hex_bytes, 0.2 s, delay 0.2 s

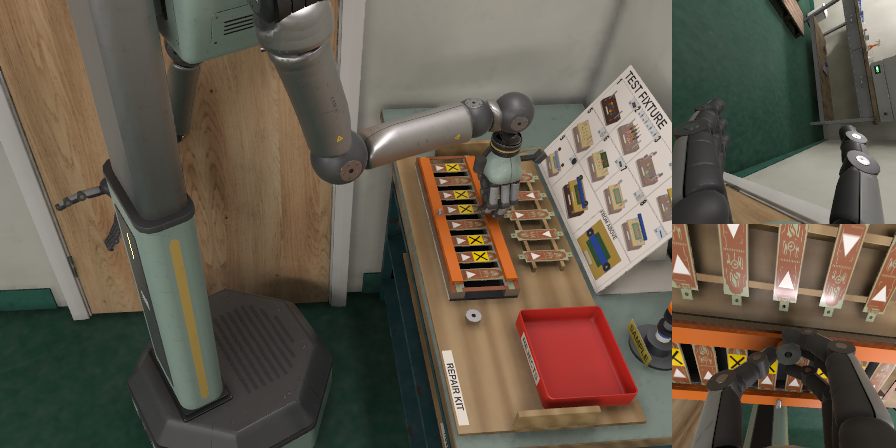R 357 994 1047, 0 100 -2, 29 -1 -96, 22, tips 0 -16 144, 23 7 143, 0 24 147, -23 7 143. L -564 1190 1151, -64 47 -61, -63 -77 7, 126, tips 0 76 145, 23 -74 147, 0 -74 147, -23 -74 147. Base. Camera 1845, 2 71 70, 100 -3 0

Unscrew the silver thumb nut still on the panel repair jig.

7E88087FF80580124EF00800800800800800800800800800800800800800800800800800800000800800800800800800800800800800800800800800800
